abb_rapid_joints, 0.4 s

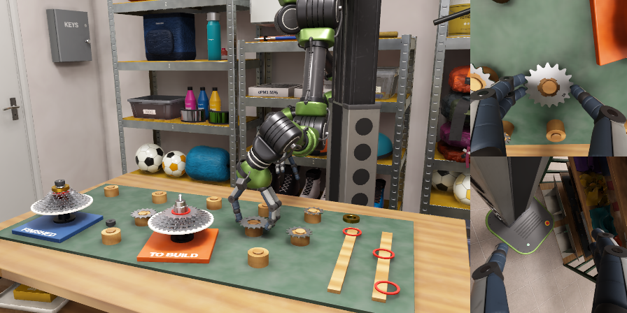R joints 2 -48 121 0 -100 -62, 91 -142 844, -4 56 -82, 63 65 42, 126, tips 0 -75 146, 12 74 147, -12 74 147. L joints 65 9 98 42 -109 94, 321 579 946, -1 0 -100, 83 -56 -1, 69, tips 0 43 146, 12 -43 147, -12 -43 147. Torso joints 728. Base. Camera 427 1541 1352, -6 -97 -24, -100 7 -2
T_ROB_R: MoveAbsJ [2.1,-47.9,121.5,-0.2,-99.5,-61.8], vmax, fine, tool0;
T_ROB_R: g_MoveTo 126.1;
T_ROB_R: Set_thumb [0.0,-74.9,145.6];
T_ROB_R: Set_index [11.5,73.7,146.7];
T_ROB_R: Set_middle [-11.5,73.7,146.7];
T_ROB_L: MoveAbsJ [65.1,9.2,97.9,41.6,-108.8,94.3], vmax, fine, tool0;
T_ROB_L: g_MoveTo 69.4;
T_ROB_L: Set_thumb [0.0,43.5,145.7];
T_ROB_L: Set_index [11.5,-43.0,146.8];
T_ROB_L: Set_middle [-11.5,-43.0,146.8];
Set_torso [727.6];
Set_base [0.0,0.0,0.0];

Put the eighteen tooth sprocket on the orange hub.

T_ROB_R: MoveAbsJ [2.2,-47.8,121.5,-0.2,-99.5,-61.9], vmax, fine, tool0;
T_ROB_R: Set_index [11.5,73.6,146.8];
T_ROB_R: Set_middle [-11.5,73.6,146.8];
T_ROB_L: MoveAbsJ [63.6,13.3,105.3,41.6,-111.5,93.3], vmax, fine, tool0;
T_ROB_L: g_MoveTo 54.7;
T_ROB_L: Set_thumb [0.0,37.8,145.5];
T_ROB_L: Set_index [11.5,-38.0,146.8];
T_ROB_L: Set_middle [-11.5,-38.0,146.8];
Set_base [-0.1,0.1,0.0];
